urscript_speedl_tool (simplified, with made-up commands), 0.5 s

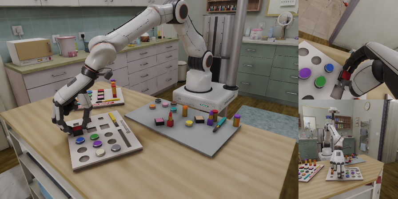R -279 375 623, 0 100 1, -90 0 -43, 29, tips 21 42 176, 34 93 178, 9 92 178, -14 60 79, -31 60 72. Base. Camera 421, -1 40 91, 100 3 0

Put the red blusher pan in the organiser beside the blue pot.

speedl(in_tool([0.000, -0.001, 0.015, 0.00, 0.00, 0.00]), a=5)
rq_move(227)
set_thumb([-0.001, -0.006, 0.001])
set_index([0.001, 0.001, 0.002])
set_middle([-0.001, 0.004, 0.002])
set_ring([0.000, 0.000, 0.000])
set_little([0.000, 0.000, 0.000])
set_base([0.000, 0.000, 0.000])
